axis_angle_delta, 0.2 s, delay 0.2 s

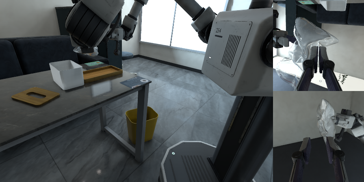R 616 -116 1024, 44 90 1, -90 44 1, 30. L 651 31 1020, 37 -89 -27, 92 40 -5, 1. Camera 479 547 1096, -3 -89 -45, -100 2 4

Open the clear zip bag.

right position: 2.8 1.1 1.2; rotation: -0.01 0.00 1.00 19.5
left position: 0.4 -0.2 -0.1; rotation: -0.32 -0.12 -0.94 19.5; gripper: 0.0
